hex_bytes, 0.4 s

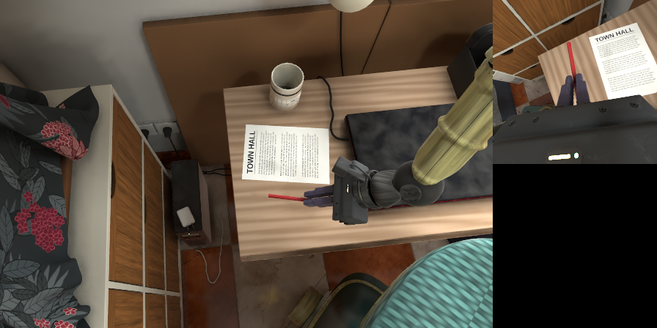R 123 741 206, -66 74 9, 13 -1 99, 7. Camera 841, -1 93 36, 100 2 0

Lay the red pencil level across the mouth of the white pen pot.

9D3B7C76259A7E6AB1FFF
